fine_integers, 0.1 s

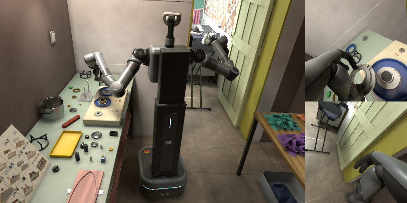R 385 -580 1095, 1 -1 -100, 67 -74 1, 66, tips 17 6 124, 27 88 125, 6 88 125, -13 40 66. L 229 523 1004, 0 -1 -100, -97 23 0, 25, tips 17 -18 108, 26 -74 109, 6 -45 64, -14 -43 56. Base. Camera -1481 364 1762, 85 -15 -50, -15 -99 4
38495,-57971,109525,29221,11272,85,6561,1713,582,12367,2732,8814,12503,560,8773,12485,-1310,4012,6643,22907,52308,100386,19430,-24596,157,2520,1719,-1787,10819,2645,-7399,10924,560,-4515,6370,-1354,-4267,5632,0,0,0

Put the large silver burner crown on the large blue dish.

38508,-57965,109538,29221,11274,87,6603,1720,563,12366,2755,8794,12505,560,8791,12487,-1312,4011,6654,22724,50523,97380,17656,-25877,284,986,1925,-2896,10519,2545,-6404,10537,560,-4517,6360,-1353,-4270,5624,2,1,2
